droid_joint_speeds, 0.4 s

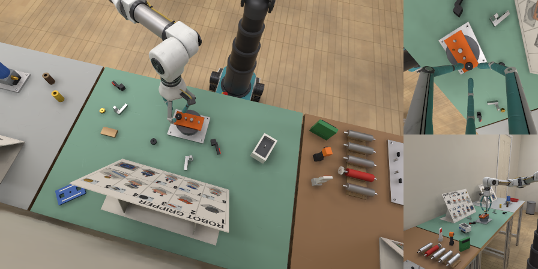R joints 65 44 -74 110 72 -94 119, 551 -179 104, 0 0 -100, 56 -83 0, 42, tips 0 -27 200, 24 13 200, -24 14 200. Torso joints 411. Base. Camera 924 12 875, -38 -9 -92, -29 96 2

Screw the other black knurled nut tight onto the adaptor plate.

[0.14, 0.00, -0.08, -0.23, 0.09, 0.07, -1.75, 0.76, 0.000, 0.000, 0.000, 0.000, 0.000, 0.000, 0.000, 0.000, 0.000, 0.001, 0.000, 0.000, 0.000]
